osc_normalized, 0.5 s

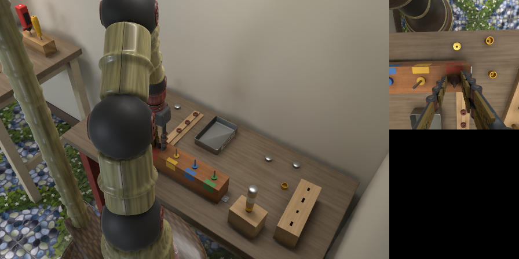R 349 374 905, 0 0 -100, -26 97 0, 32. Camera -124 -368 1871, 46 53 -72, 76 -65 1

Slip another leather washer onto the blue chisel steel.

[0.111, 0.050, 0.154, 0.000, 0.000, 0.000, 0.51]
